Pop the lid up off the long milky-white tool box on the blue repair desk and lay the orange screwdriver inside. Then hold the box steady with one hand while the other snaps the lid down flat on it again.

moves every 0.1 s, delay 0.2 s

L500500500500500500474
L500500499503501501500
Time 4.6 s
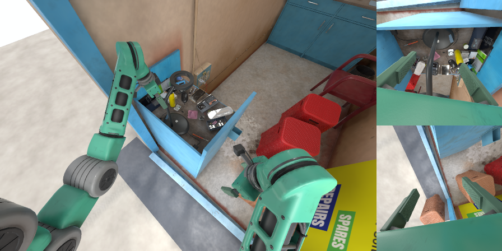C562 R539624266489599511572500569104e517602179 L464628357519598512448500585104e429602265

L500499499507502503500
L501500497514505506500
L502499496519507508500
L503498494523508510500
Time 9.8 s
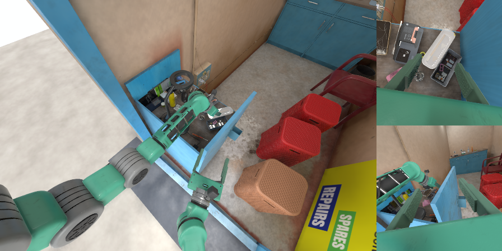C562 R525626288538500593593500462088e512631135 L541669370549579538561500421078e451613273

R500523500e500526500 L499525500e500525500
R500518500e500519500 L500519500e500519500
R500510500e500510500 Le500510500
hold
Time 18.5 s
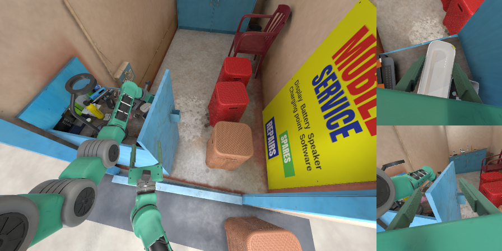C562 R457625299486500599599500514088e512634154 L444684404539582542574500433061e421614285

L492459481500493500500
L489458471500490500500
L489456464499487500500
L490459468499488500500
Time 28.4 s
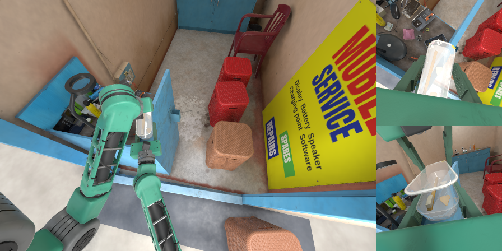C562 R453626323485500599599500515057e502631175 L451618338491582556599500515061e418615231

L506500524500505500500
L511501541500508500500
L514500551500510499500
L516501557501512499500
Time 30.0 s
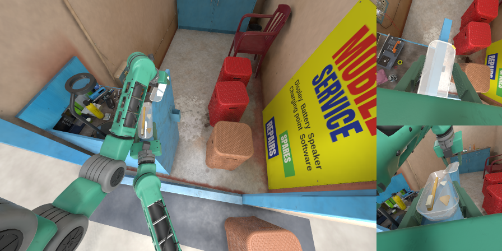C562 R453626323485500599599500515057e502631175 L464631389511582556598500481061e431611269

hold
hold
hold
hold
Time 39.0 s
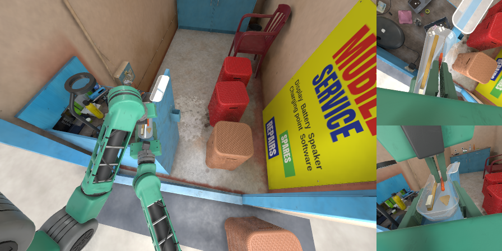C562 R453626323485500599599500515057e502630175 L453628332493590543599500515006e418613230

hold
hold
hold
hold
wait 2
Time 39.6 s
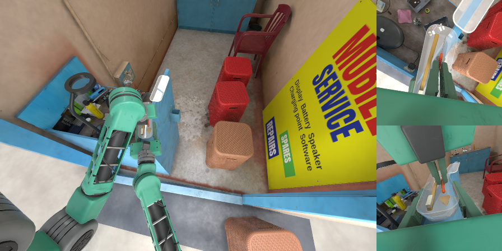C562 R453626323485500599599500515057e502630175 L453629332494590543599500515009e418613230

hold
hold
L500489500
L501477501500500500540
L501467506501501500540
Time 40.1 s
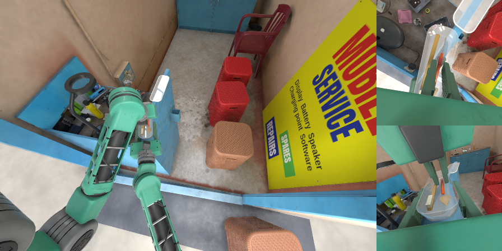C562 R453626323485500599599500515057e502630175 L453628332493590543599500515014e418613230

L502468513501502500540
L505477530503505500540
L509488547504508500540
L511496558505511500540
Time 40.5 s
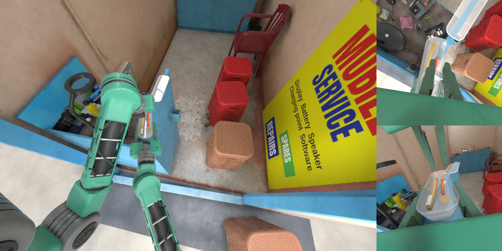C562 R453626323485500599599500515057e502630175 L454616337495589545599499512026e422610237

L511497561505511500540
L511498561506511500533
L512498560506511500500
L512499560506512500500
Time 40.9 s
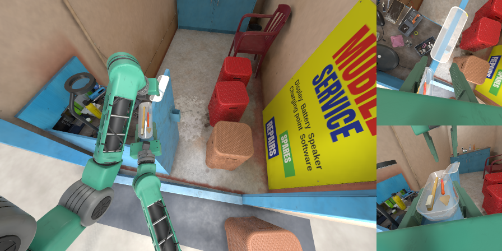C562 R453626323485500599599500515057e502630175 L458615357500587549600499500057e426610249

L511501558506511500500
L509510551505509499500
L507521541504507499500
L505532526503504500500
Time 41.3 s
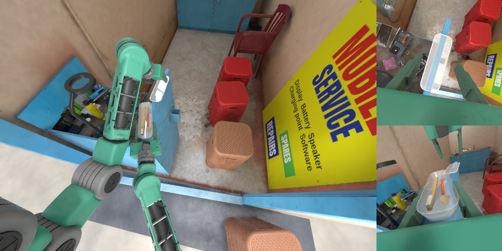C562 R453626323485500599599500515057e502630174 L462615379508584554599500486076e431607264

L503536514
L502533505
L501525502
L500513501
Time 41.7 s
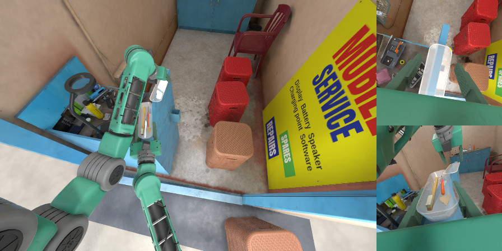C562 R453626323485500599599500515057e502630175 L464626389511582556598500481076e431609270

L500505500
hold
L500500500500500500474
L500500500
hold
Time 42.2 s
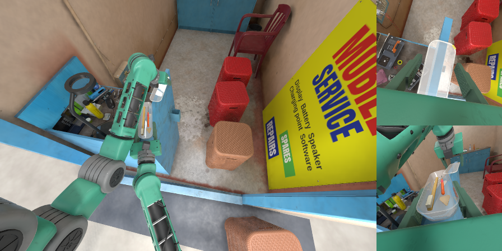C562 R453626323485500599599500515057e502630175 L464631389511582556598500481076e431611268

hold
hold
hold
hold
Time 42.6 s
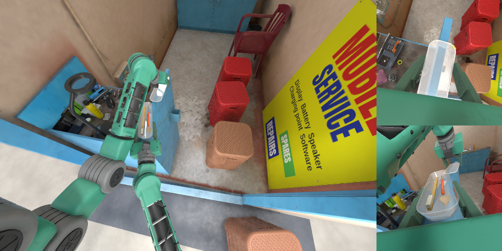C562 R453626323485500599599500515057e502630175 L464631389511582556598500481063e431611268

hold
hold
hold
L500493500
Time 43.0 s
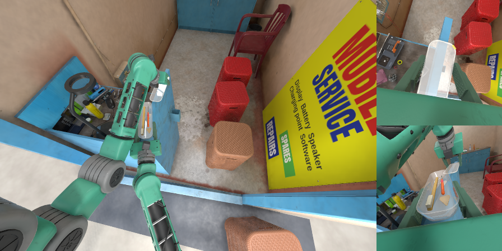C562 R453626323485500599599500515057e502630175 L464631389511582556598500481062e431611268

L500484500
L500472499
L498466495500499500500
L495470481500496500500
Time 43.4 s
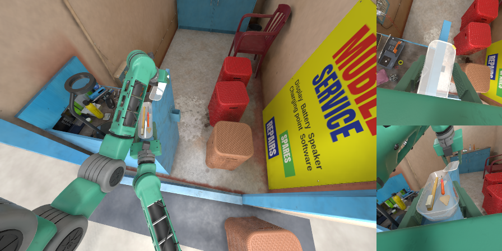C562 R453626323485500599599500515057e502630175 L464626389511582556598500481061e431609269

L491481465500493500500e496505477
L487494452499491500500e492512465
L486500448499490500500e490512459
L486501448499490500500e489510457
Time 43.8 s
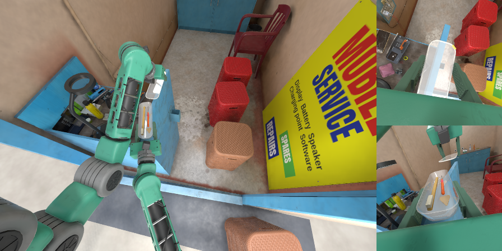C562 R453625323485500599599500515057e502630175 L462617380508582557599500487061e431608266

L486502448499489500500e487508457
L486502447499489501500e486506457
L486503447499489501500e484504457
L486503449499490501500e482503459
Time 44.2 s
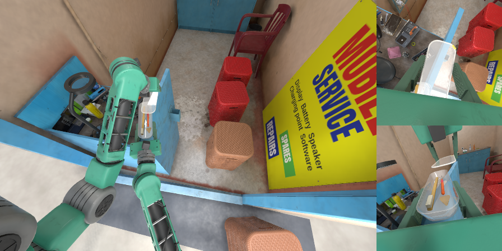C562 R453625323485500599599500515057e502630175 L456617358499582558600500502061e425613246

L487505453499491500500e482502463
L491509465499494500500
L494513478499496500500
L498512490
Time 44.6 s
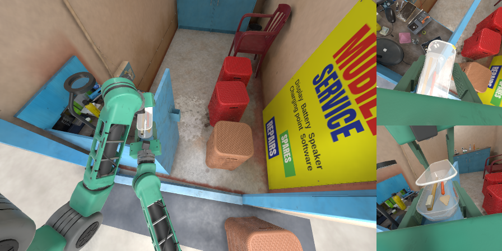C562 R453625323485500599599500515057e502630175 L451618341493582557599500513061e420613234

L499507497
hold
hold
hold
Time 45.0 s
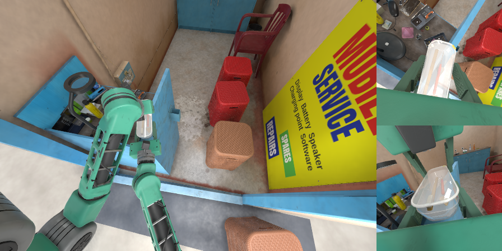C562 R453625323485500599599500515057e502630175 L450621338491582556599500515061e417614228

Re500493500 L500504500e497497495
L500508499e497498495
Re500495500 L501510499e498503496
L500510500e499508498
L500509500
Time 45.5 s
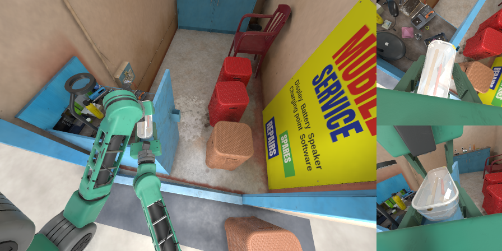C562 R453626323485500599599500515057e502630175 L450624338491582556599500515061e416615227

L500511500
L500511500
L500510500
L500506500
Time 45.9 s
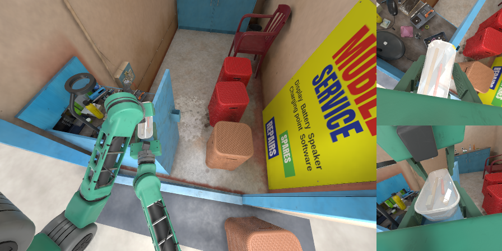C562 R453626323485500599599500515057e502630174 L451625338491582556599500515061e416616227

L500502500
hold
L500502500500500500500
hold
hold
R500500500500500500520
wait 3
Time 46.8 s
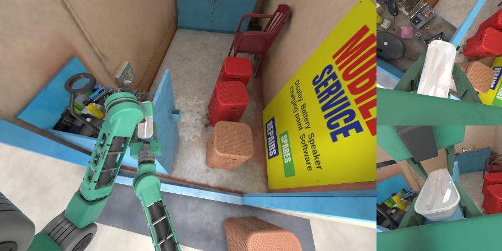C562 R453626323485500599599500515057e502630175 L450625338491582557599500515061e416616228

hold
hold
hold
hold
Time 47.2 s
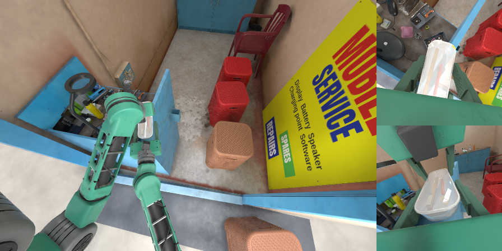C562 R453626323485500599599500515077e502630175 L451625338491582557599500515061e416616228

R501500496
R502500488
R503499478
R505498468
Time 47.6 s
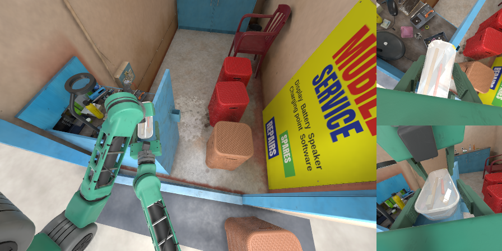C562 R453626322485500599599500515077e502630174 L451625338491582557599500515061e416616227

R507497461
R508496456
R507495459 L500498499
R505495467501500500500 L500492499
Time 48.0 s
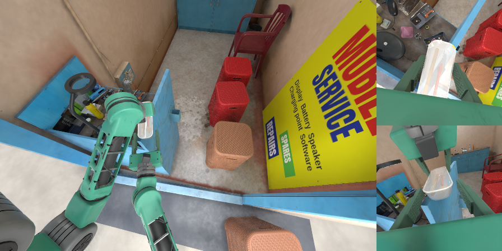C562 R455625310485501599599500515077e506631165 L451625338491582557599500515061e416616228

R503497479 L500486500
R501498490 L500482502
L500486501
L500492500
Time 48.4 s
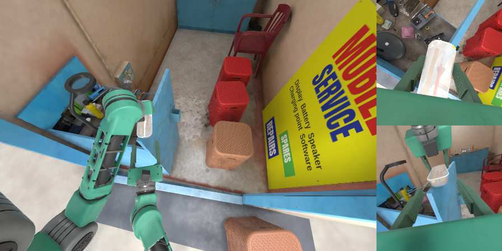C562 R457623298485500599599500515077e512631154 L451621338491582557599500515061e417615228

hold
L500500500
hold
L499500502
L494500508500503500500
L489499517500506500500
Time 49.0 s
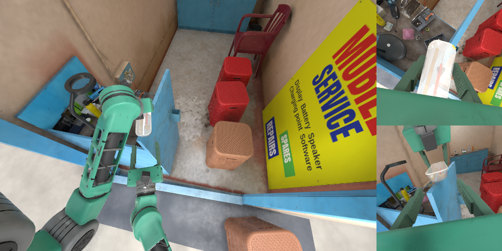C562 R457623298485500599599500515077e512631153 L450618338491582557599500515061e418614230

L481499529500510500500
L476498538500513500500
L472499543501515500500
L472500544501516500500
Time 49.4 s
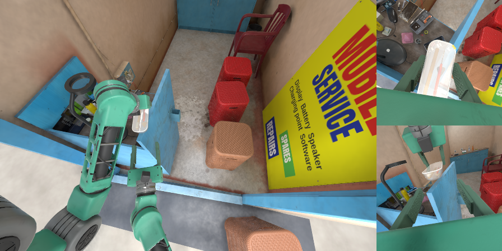C562 R457623298485500599599500515077e512631153 L447618343495582557600500508061e419615232

L476508545501516500500
L481516545500517500500
L489529543501516500500
L497538539501516500500
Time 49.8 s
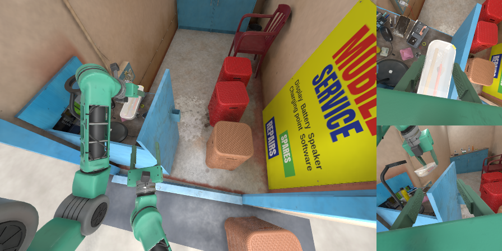C562 R457623298485500599599500515077e512631153 L437619360507582557599500488061e422615243

L504546534501515500500
L508548532500514500500
L509549531500513500500
L509548531501513500500
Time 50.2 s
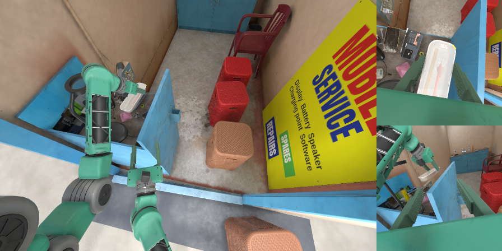C562 R457623298485500599599500515077e512631153 L434633375519582554594500467061e422616254

L510547530501513500500
L510545530501512500500
L510541531500512500500
L510539531500511500500
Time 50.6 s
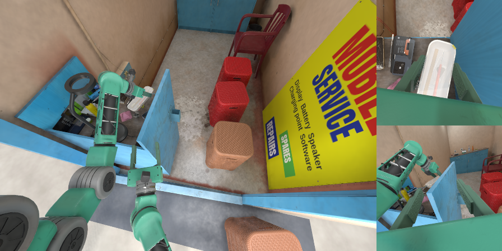C562 R457623298485500599599500515077e512631153 L438651387528582550587500451061e421618263

L510536530500511500500
L510535526501510500500
L508533519501507500500
L505531511
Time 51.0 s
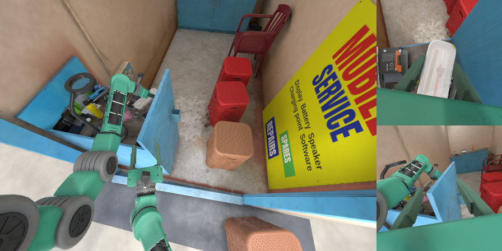C562 R457623298485500599599500515077e512631153 L441666399536582545578500438061e421616276

L503529504500501501500
L502526500
L502520499
L502515500
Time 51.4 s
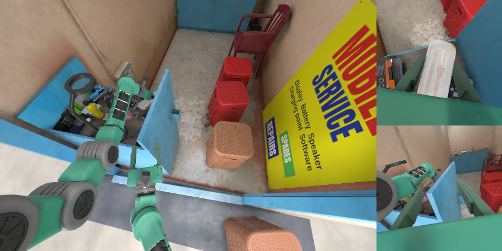C562 R457623298485500599599500515077e512631153 L443678405538582543574500433061e421614284

L502508500
hold
hold
hold
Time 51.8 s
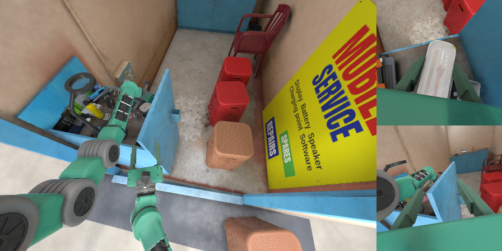C562 R457623298485500599599500515077e512631153 L444685405538582543574500433061e421615285

hold
hold
L500502500
hold
hold
L500502499500500500514
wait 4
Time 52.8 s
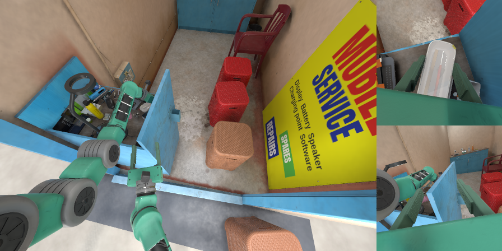C562 R457623298485500599599500515077e512631153 L444685405538582543574500433063e421615285

L500499501
L500498501
L499494500
L498487497
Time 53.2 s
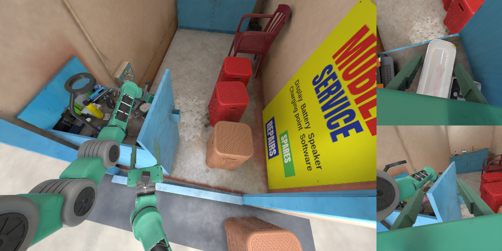C562 R457623298485500599599500515077e512631153 L444685405538582543574500433076e421615285

L495478491500498500500
L492473483500496500500
L488473471500492499500
L486476462500490499500
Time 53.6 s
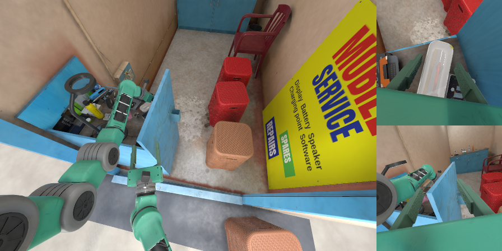C562 R457623298485500599599500515077e512631153 L443679403537582543575500434076e421615282

L484477456500488499500
L484477456500488500500
L483477456500487500500
L483477457501487500500
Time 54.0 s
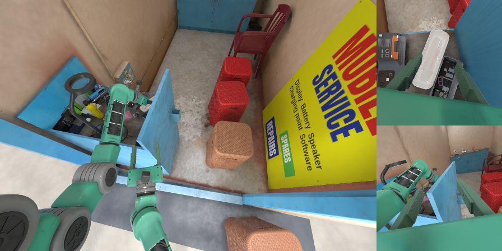C562 R457623298485500599599500515077e512631153 L437669388532581548583500445076e420620266

L486482463500489499500
L490487473500492499500
L494492486
hold
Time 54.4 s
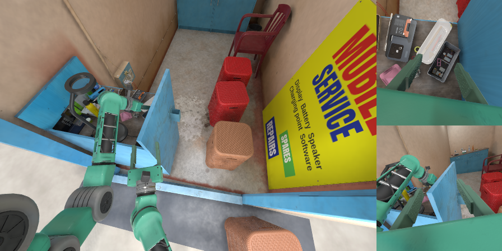C562 R457623298485500599599500515077e512631153 L431661373524581553591500459076e421622247

hold
hold
hold
hold
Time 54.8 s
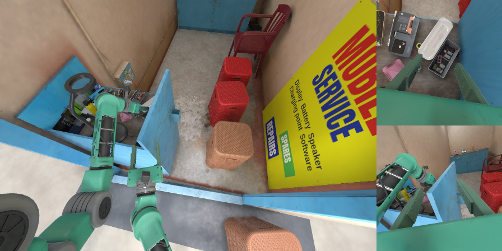C562 R457623298485500599599500515077e512631153 L430660371523581554592500461076e421622243

hold
hold
hold
hold
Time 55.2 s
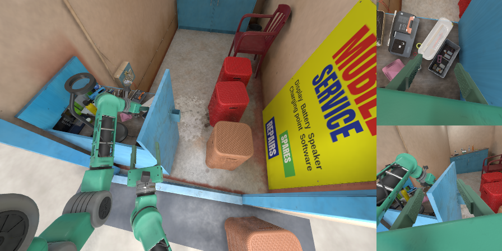C562 R457623298485500599599500515077e512631153 L430660371523581554592500461076e421622243

hold
hold
hold
hold
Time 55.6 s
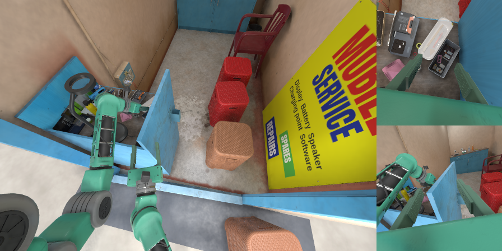C562 R457623298485500599599500515077e512631153 L430660371523581554592500461076e421622243

done
